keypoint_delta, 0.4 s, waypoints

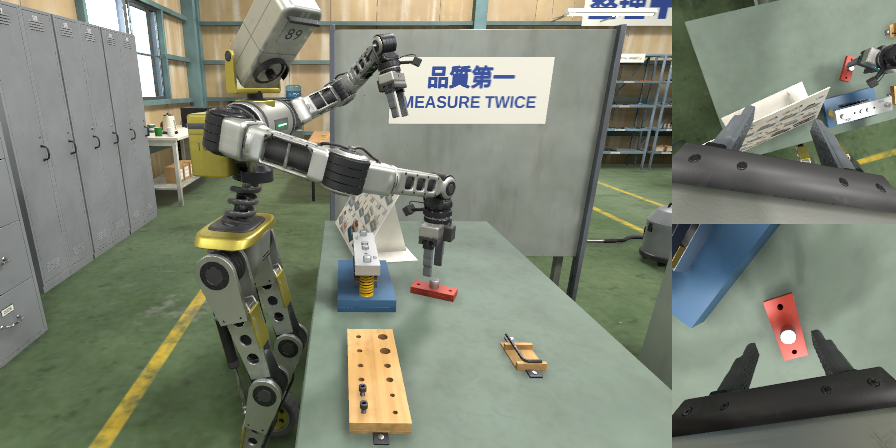R 248 430 1010, -1 100 0, 52 0 85, 70. L 199 71 1370, 26 96 -14, -46 -1 -89, 74. Base. Camera 509, 0 30 95, 100 0 0

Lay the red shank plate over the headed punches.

R506563500509501497498500504 L500500500 B500500500
